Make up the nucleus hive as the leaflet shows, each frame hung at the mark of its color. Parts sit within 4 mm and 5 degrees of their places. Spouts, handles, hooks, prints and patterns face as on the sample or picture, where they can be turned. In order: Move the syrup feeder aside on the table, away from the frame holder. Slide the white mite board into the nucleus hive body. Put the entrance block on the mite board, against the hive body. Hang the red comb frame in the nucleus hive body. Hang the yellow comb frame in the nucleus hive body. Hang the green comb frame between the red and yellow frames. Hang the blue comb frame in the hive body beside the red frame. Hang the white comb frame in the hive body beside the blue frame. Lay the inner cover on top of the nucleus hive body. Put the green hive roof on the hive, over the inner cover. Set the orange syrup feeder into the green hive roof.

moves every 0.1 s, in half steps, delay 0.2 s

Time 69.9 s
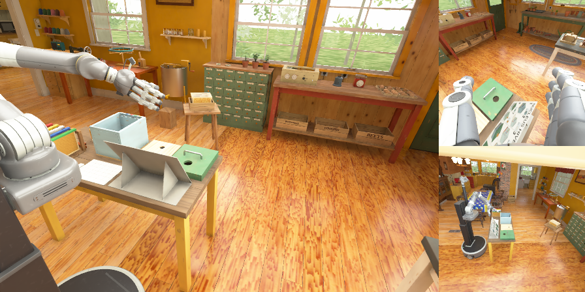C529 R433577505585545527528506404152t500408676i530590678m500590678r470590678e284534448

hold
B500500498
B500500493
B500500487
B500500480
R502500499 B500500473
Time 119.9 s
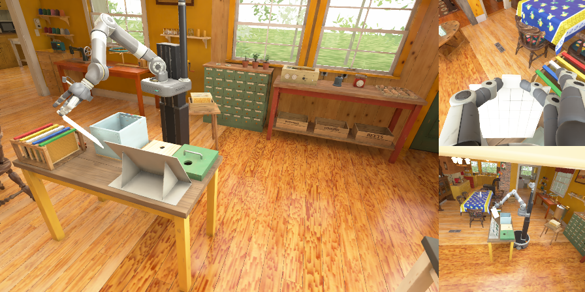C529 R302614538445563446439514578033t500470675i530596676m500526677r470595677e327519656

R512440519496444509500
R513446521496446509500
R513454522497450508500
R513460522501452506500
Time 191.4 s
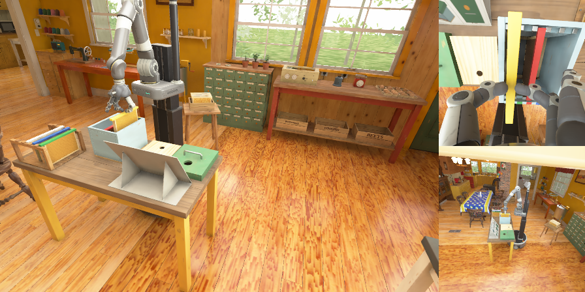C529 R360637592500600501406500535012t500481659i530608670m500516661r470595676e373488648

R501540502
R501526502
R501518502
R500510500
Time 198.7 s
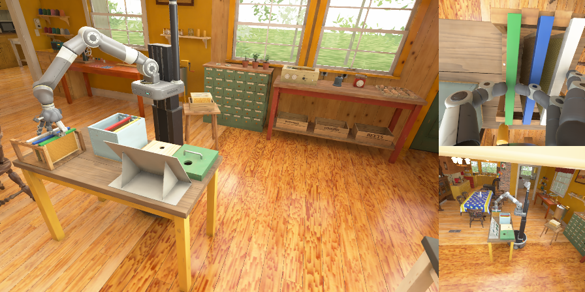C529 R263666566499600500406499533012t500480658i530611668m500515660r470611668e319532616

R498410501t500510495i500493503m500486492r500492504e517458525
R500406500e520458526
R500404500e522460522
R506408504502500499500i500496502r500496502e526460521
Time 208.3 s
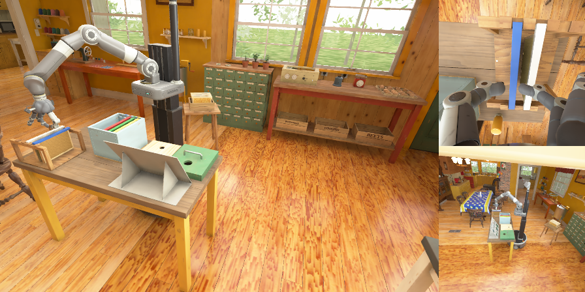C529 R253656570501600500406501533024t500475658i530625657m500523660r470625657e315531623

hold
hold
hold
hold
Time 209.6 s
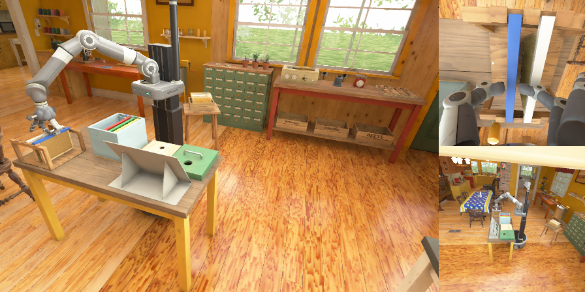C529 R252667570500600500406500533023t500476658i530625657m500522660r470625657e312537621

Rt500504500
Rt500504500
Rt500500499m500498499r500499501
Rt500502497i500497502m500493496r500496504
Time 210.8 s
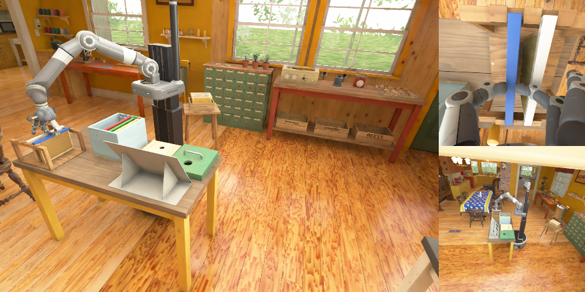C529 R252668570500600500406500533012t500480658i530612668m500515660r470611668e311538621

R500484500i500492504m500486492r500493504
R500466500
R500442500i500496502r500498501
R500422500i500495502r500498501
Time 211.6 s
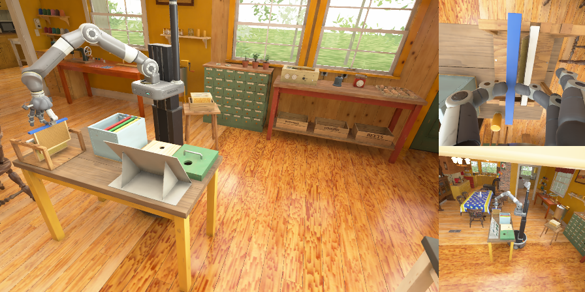C529 R252648570500600500406500533012t500480658i530596676m500515661r470600674e316528624

R536426513
R569444526
R588456532
R592462537
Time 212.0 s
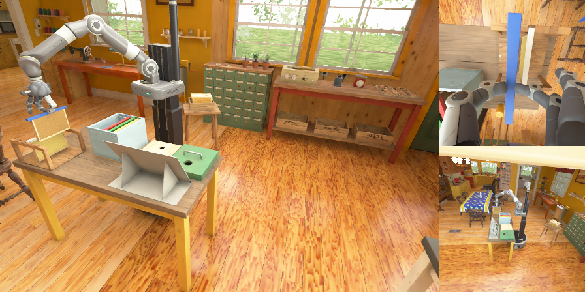C529 R257630572500600500406500533012t500480658i530595676m500515661r470600675e322518629

R592466537
R594466536
R594464536
R593464534
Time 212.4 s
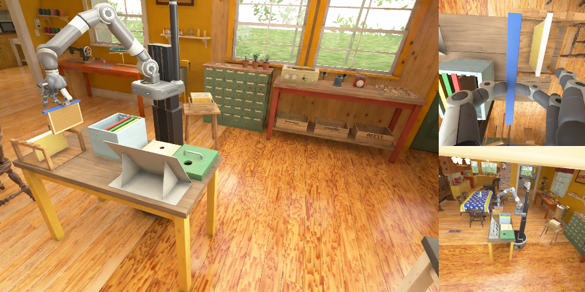C529 R278621580500600500406500533012t500480658i530595676m500515661r470600675e337503637

R594470536
R595476538
R596486539
R596494539501502497500
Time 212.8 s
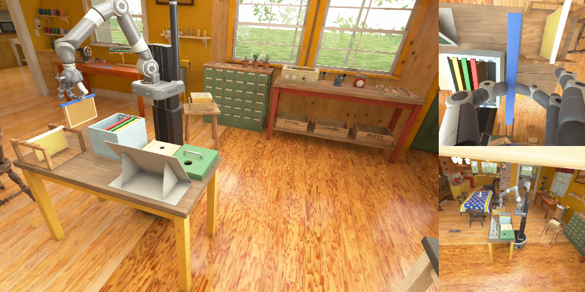C529 R298614587499600500406500533012t500480658i530595676m500515661r470600675e353493648

R596498539
R592498537
R579500532502502499500
R562502525
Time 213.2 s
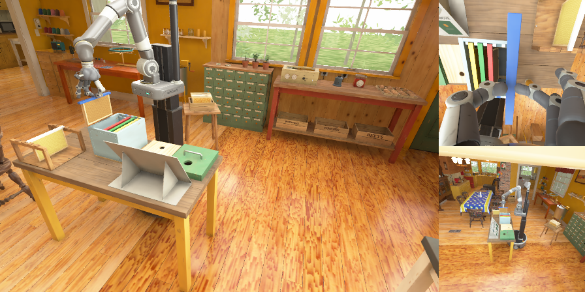C529 R320613596500600500406500534012t500480658i530595676m500515661r470600675e368487659

R542504517
R527504509
R514502506
R508502503
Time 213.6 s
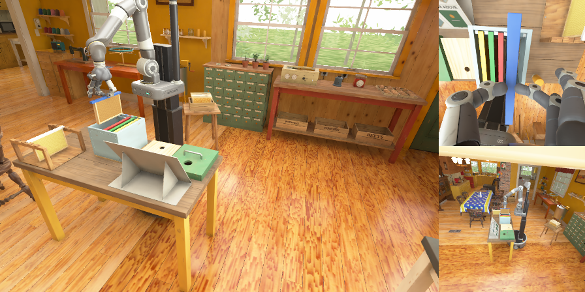C529 R332614601500600500406500535012t500480658i530595676m500515661r470600675e377486666

hold
hold
hold
R500512500
R501528502
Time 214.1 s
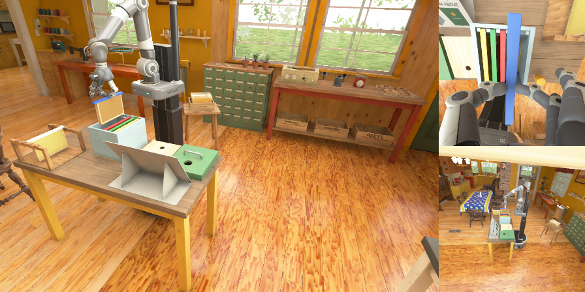C529 R334614601500600500406500535012t500480658i530595676m500515661r470600675e377485667

R500548500500502500500
R500564500
R500576500
R503582501
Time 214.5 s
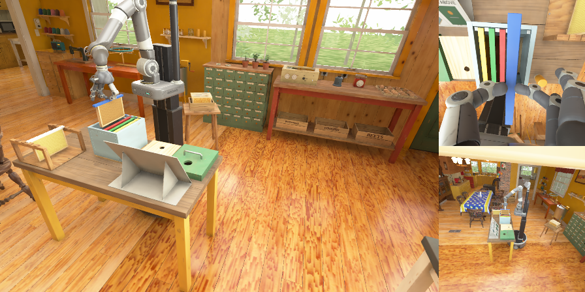C529 R334621601500600501406500535012t500480658i530595676m500515661r470600675e374486663

R502584499
R500582500
R501574502
R501560502
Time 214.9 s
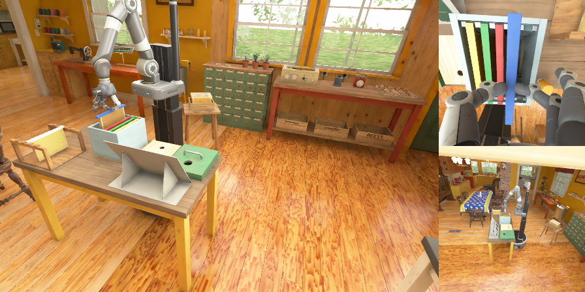C529 R334639601501600501407500536012t500480658i530595676m500515661r470600675e363489651

R500544500e470518466
R500530500
R500522500
R501516502
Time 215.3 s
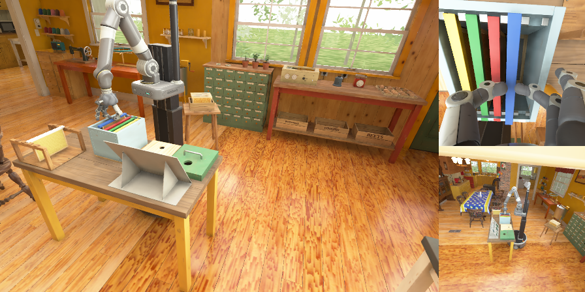C529 R334653601500600501407500536012t500480658i530595676m500515661r470600675e354495640

R500510500
R500506500
hold
hold
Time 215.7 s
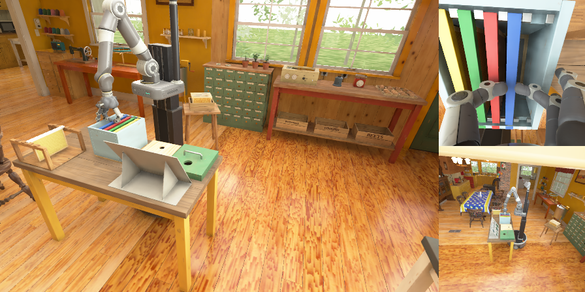C529 R334657601500600500407500536012t500480658i530595676m500515661r470600675e352497636

Rt500507497m500489494r500499500
Rt500502499m500496498
Rt500499500m500501500r500501500
Rt500497500m500502500r500501500
Rt500496500m500504500
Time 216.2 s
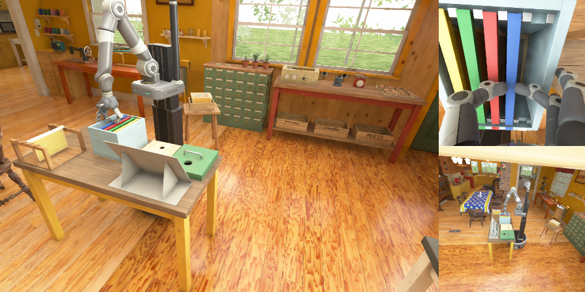C529 R334657601500600500407500536012t500480658i530595676m500515661r470598675e351497636

Rt500494500m500505500
Rt500493501i500514493m500506500r500512493
Rt500494500i500520489r500514491
Ri500520488m500502499r500513492
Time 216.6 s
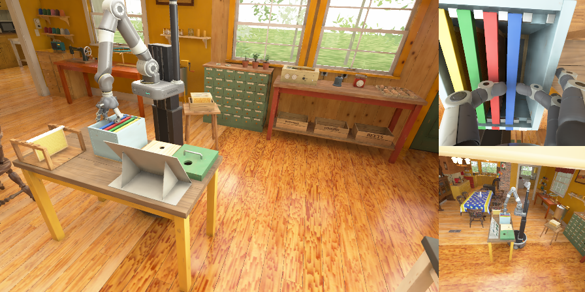C529 R334657601500600500407500536018t500478658i530595676m500519661r470600675e352497636

Ri500515489r500513490
R500498500i500511491r500513490
R500486500t500498501r500511491
R496470500t500501501i500504496r500505496
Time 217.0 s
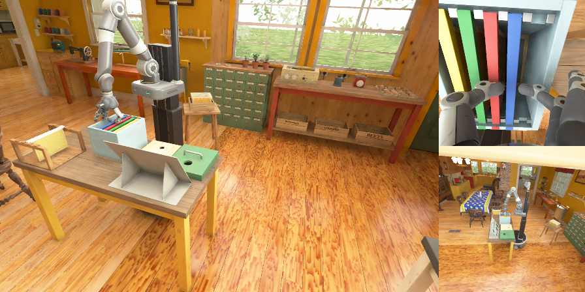C529 R334657601500600500407500536026t500473657i530616664m500522660r470613667e352497636

R478462496t500503500i500502498r500503497
R455464487
R427478479500498500500i500501499
R406492473
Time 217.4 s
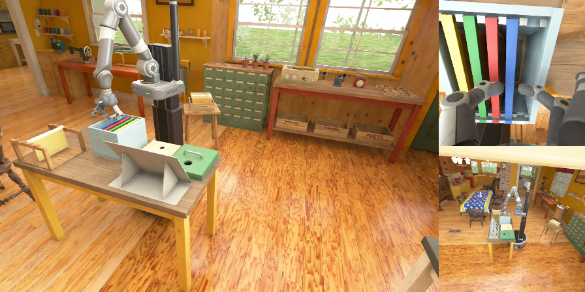C529 R332652601500600500407500536026t500473658i530623658m500522660r470623659e354494640

R398500470t500501500
R399502472
R399502472500498500500
R398504470
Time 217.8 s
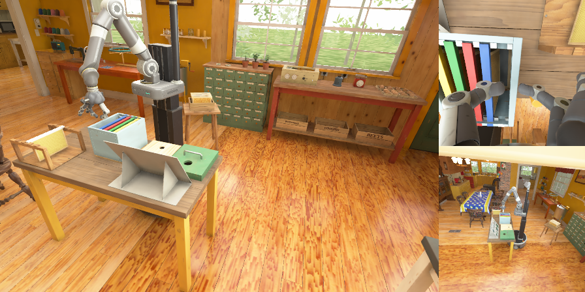C529 R313649596500600500406500535024t500475658i530624657m500522660r470624657e346497640

R399506468e442538487
R399508468
R401510467498498501500
R403512466
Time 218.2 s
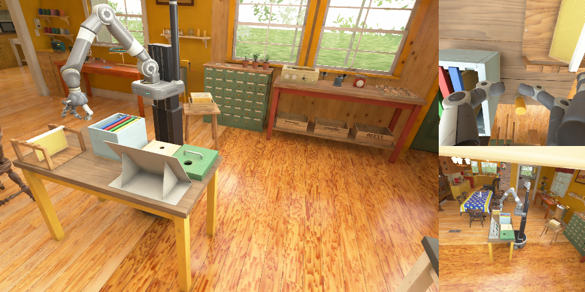C529 R291650589501600501406501534024t500475658i530624657m500522660r470624657e333505637

R401514467499500503500
R400514470
R403512470
R406510473
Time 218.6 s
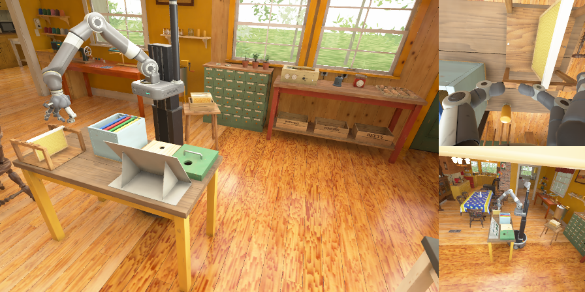C529 R268652582501600500406501533024t500475658i530624657m500522660r470624657e321517632

R420510478
R437510482
R458508487
R474508493
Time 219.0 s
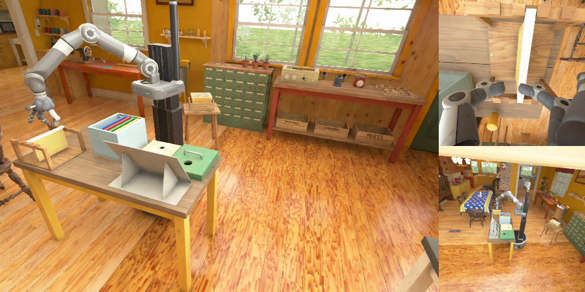C529 R248655577501600500406501533024t500475658i530624657m500522660r470624657e311531628

R485506496
R492502497
R496500497
hold
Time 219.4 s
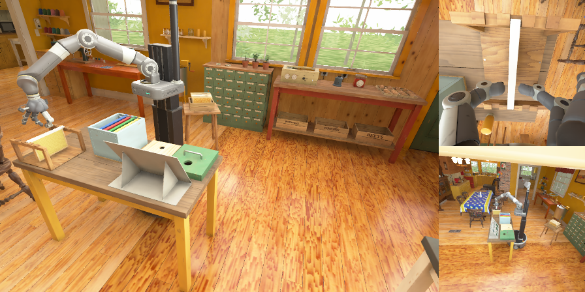C529 R241657575501600500406500533024t500475658i530624657m500522660r470624657e308537627

hold
hold
R501514502
R501528502
R500538500
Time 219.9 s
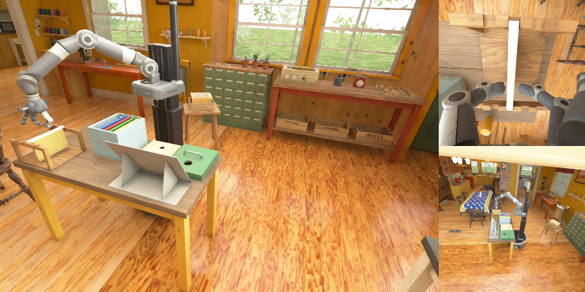C529 R240657574500600500406500533024t500475658i530624657m500522660r470624657e308537627

R499540498
R500532500
R501520502t500504500m500496500
R500512500t500505500m500495500
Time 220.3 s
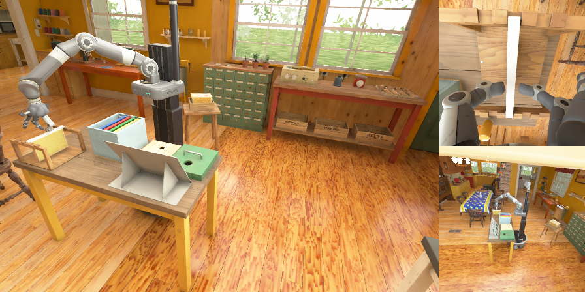C529 R240664575500600500406500533024t500475658i530624657m500522660r470624657e306541625

R500508500
Rt500504500m500495500
Rt500503500
Rt500499500m500499500
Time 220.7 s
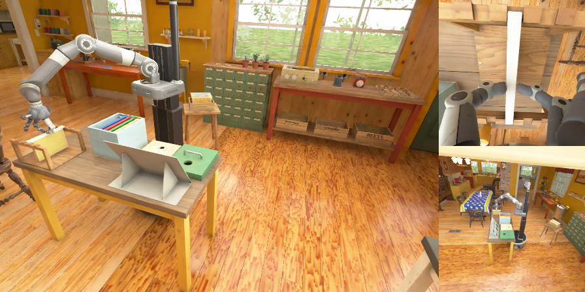C529 R240668575500600500406500533016t500479658i530624657m500518660r470624657e305543625

Rt500501498i500499502m500496498r500498502
Rt500504497i500496504m500491495r500493506
Rt500508496i500493506m500486493
Ri500493506m500487493r500492506
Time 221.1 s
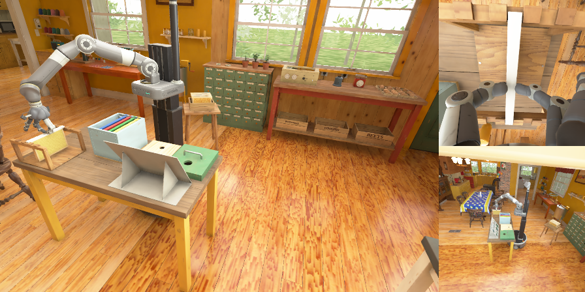C529 R240668575500600500406500533013t500480658i530624657m500516660r470624658e305543625

Rt500509496i500492506r500492506
Ri500492506r500492506
Ri500492506r500492505
Ri500492505r500492505
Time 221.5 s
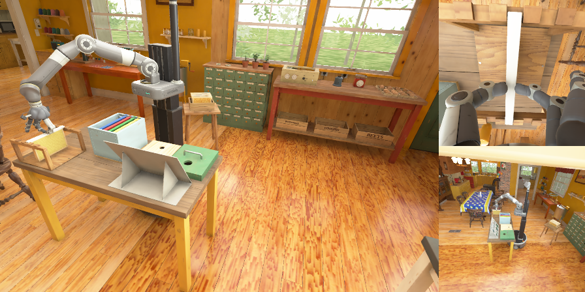C529 R240668575500600500406500533012t500480658i530615664m500515660r470614665e305543625

Ri500492505r500492505
R500498500i500492505r500492505
R500484500i500492505r500492504
R500466500
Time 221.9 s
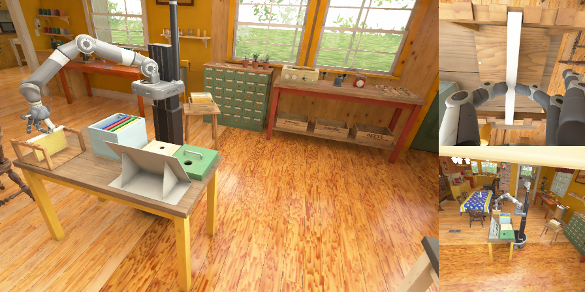C529 R240668575500600500406500533012t500480658i530606671m500515660r470604672e305543625

R500440500e510466515
R500420500t500509495i500499500r500496501
R501408502
R501404502
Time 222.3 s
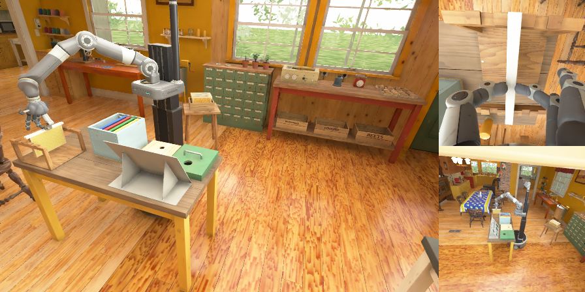C529 R240658574500600500406500533012t500480659i530599675m500515660r470597675e307539626

R502400499i500498501
R508404503
R538426514
R572450529
